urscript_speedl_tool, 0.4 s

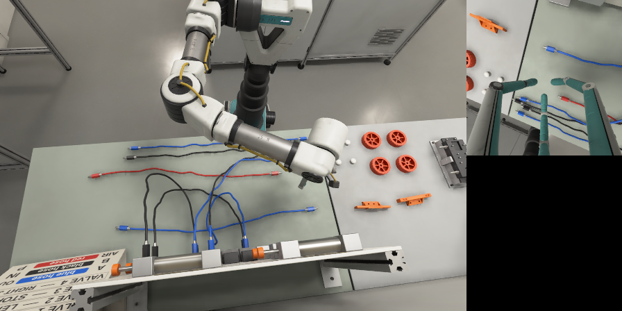R 296 790 248, 18 98 -1, -98 18 9, 34, tips 0 -24 199, 20 12 199, -20 12 199. Base. Camera 904, 6 93 37, 100 -6 0

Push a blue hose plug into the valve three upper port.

speedl(in_tool([0.144, -0.045, 0.084, -0.01, 0.22, -0.43]), a=5)
rq_move(205)
set_thumb([0.000, 0.000, 0.000])
set_index([0.000, 0.000, 0.000])
set_middle([0.000, 0.000, 0.000])
set_base([0.000, 0.000, 0.000])
